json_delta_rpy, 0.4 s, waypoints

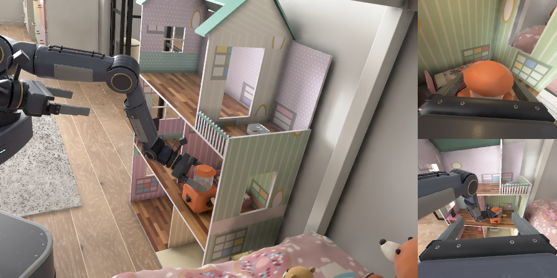R 340 153 807, 55 79 -26, 82 -57 1, 110. L 650 467 484, 94 7 -34, 8 -100 0, 110. Camera 849 -546 1161, -19 88 -44, 95 28 15

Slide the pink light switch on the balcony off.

{"right": {"position": {"x": -0.2, "y": 0.2, "z": 0.0}, "rotation": {"roll": 0.0, "pitch": -0.1, "yaw": 0.0}}, "left": {"position": {"x": -39.7, "y": -2.2, "z": 6.3}, "rotation": {"roll": 0.2, "pitch": 0.1, "yaw": 0.3}}}
